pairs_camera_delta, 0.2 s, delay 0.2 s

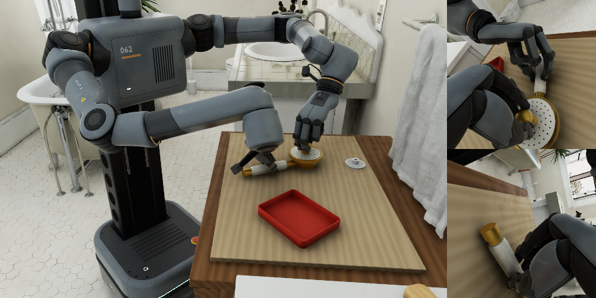R 117 35 898, 47 60 65, -38 -53 76, 14, tips 17 25 123, 24 56 125, 6 54 125, -14 43 56. L 214 -16 906, 1 88 48, 63 -38 68, 17, tips 18 -31 123, 25 -64 124, 6 -63 124, -13 -40 60. Camera 490, -1 -88 -47

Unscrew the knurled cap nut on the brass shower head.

R: position x=+0 y=+1 z=+0 rotation rx=-0.1 ry=-0.1 rz=+0.1 grip=-14 thumb thumb_x=+10 thumb_y=+55 thumb_z=-32 index index_x=-3 index_y=-36 index_z=-24 middle middle_x=+0 middle_y=-30 middle_z=-23 ring ring_x=+0 ring_y=+0 ring_z=+0 | L: position x=+0 y=-1 z=+0 rotation rx=-1.1 ry=-35.5 rz=-19.2 grip=-15 thumb thumb_x=+2 thumb_y=-16 thumb_z=-6 index index_x=-1 index_y=+10 index_z=-3 middle middle_x=+0 middle_y=+10 middle_z=-4 ring ring_x=+0 ring_y=-1 ring_z=-3
